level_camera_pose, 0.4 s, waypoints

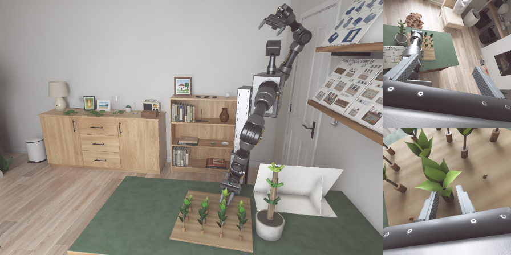R 196 792 1160, -41 62 -67, -85 0 52, 36. L 467 -145 1555, -60 59 -54, -79 -35 50, 110. Base. Camera 1627, 0 29 96, 100 -1 0
R549698540459562433415500552036 L617464639440559446421465550110 B500500500

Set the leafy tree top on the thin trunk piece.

R549698540459562433415500552000
